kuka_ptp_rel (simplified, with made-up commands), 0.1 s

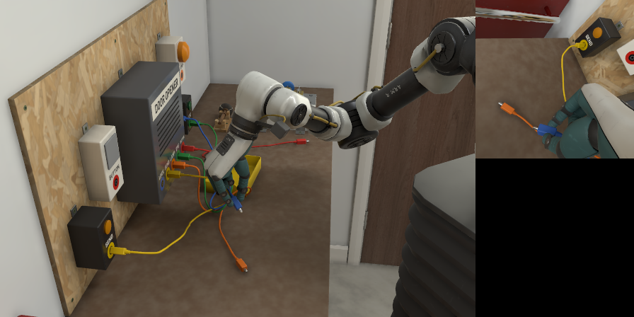R joints 5 43 127 40 -96 22, 402 -343 126, -18 -2 -98, 98 4 -18, 1, tips 16 35 124, 16 57 127, 7 45 63, -10 43 56, -22 41 51. Torso joints 388. Base. Camera 749 445 700, -36 -79 -49, -91 42 -2

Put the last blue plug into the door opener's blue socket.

PTP_REL {A1 0.53, A2 -2.46, A3 -0.16, A4 -6.07, A5 -0.51, A6 4.28}
GRIP(0.0)
